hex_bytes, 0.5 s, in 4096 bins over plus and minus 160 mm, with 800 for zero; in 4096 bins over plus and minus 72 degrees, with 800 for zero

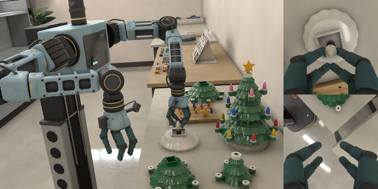R -105 435 753, 0 100 0, 66 0 -75, 36, tips 19 -26 131, 19 26 131, -19 26 131, -19 -26 131. L 118 559 1161, 0 100 0, -93 0 37, 16, tips 18 16 130, 19 -16 131, -19 -6 127, -19 5 127. Base. Camera 1406, -3 33 94, 100 9 0

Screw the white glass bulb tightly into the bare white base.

800800800800800800ACD80080080080080080080080080080080080080E7B48027FA80CA38FDE800800800800800800800800800800800800800800800
